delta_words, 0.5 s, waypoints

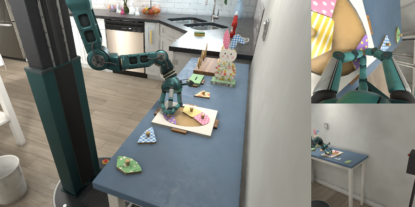R 64 501 784, -9 71 -70, -89 -37 -26, 7, tips 0 -9 148, 12 7 152, -10 6 150. Base. Camera 536, 0 51 86, 100 -1 0

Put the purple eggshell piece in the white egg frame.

R left 8 up 29 near 1 cw 4 open 2t500497501i502501500m497501501 B500500500
